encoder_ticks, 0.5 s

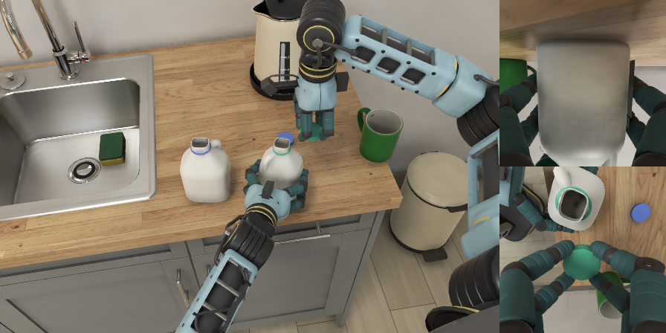R joints 104 75 -82 97 -84 111 -108, 437 -408 174, 0 0 -100, 66 -75 0, 14, tips 20 -15 129, 19 15 130, -19 14 130, -19 -17 130. L joints 73 -17 -94 59 49 -14 -62, 471 -357 55, 30 -89 -34, 95 32 0, 76, tips 19 46 131, 19 -46 132, -19 -46 132, -19 46 132. Torso joints 679. Camera 171 104 782, 39 -48 -78, -80 -59 -4
3235,2900,1112,3156,1097,3310,821,14,20,-15,129,19,15,130,-19,14,130,-19,-17,130,2873,1853,977,2717,2605,1892,1339,76,19,46,131,19,-46,132,-19,-46,132,-19,46,132,679

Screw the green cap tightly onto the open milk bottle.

3258,2770,1128,3062,1105,3342,825,0,18,1,122,20,-12,115,-18,-12,116,-18,11,115,2874,1851,977,2717,2605,1889,1340,61,19,35,132,19,-29,132,-19,-29,132,-19,30,132,679
